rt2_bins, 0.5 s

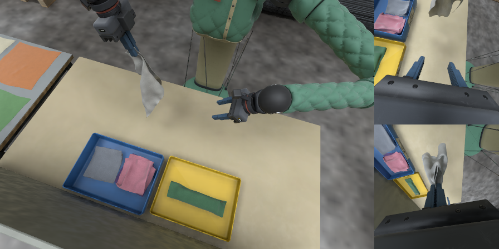R 639 -190 447, 0 27 -96, -100 1 0, 3. L 646 120 268, -1 -67 -74, -100 1 1, 59. Base. Camera 988 84 847, -39 -9 -92, -31 95 4

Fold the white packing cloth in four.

0 128 128 128 128 128 128 255 128 128 128 128 128 128 119 128 128 128
